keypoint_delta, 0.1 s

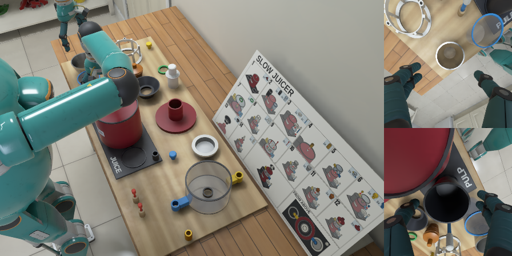R -305 897 901, -1 100 0, -100 -1 6, 111, tips 0 -65 145, 12 64 147, -12 63 147. L -429 826 1101, 0 100 0, -31 0 -95, 102, tips 0 60 146, 12 -59 146, -12 -59 146. Base. Camera 1007, 0 78 63, 100 0 0

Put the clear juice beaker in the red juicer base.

R500500500505500500496500500i500500500m500500500 L501499498501499504499499496t500500500i500500501m500500501 B500500500
